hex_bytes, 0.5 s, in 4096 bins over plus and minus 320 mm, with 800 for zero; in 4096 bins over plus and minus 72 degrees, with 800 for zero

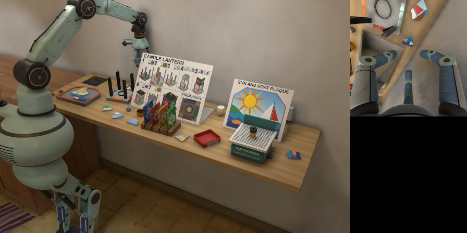R -202 669 1755, 1 100 -1, 56 0 83, 57, tips 0 -37 147, 31 18 147, -32 18 147. Base. Camera 848, -1 51 86, 100 2 0

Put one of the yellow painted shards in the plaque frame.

7F2805AE18027FB7D8999800800800800800800800800800800800800
